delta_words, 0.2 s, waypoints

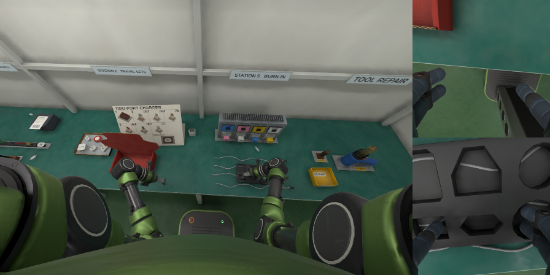R 294 974 273, 0 100 0, 100 0 -9, 97, tips 0 -58 145, 12 57 146, -12 57 146. L -286 866 214, 0 100 0, 100 0 -5, 89, tips 0 54 145, 12 -52 146, -12 -52 146. Base. Camera 994, 0 86 51, 100 0 0

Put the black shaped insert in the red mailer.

R right 1 tipaway 0 close 10t500508500i500491500m500491500 L right 0 open 1t500500500i500500500m500500500 B500500500
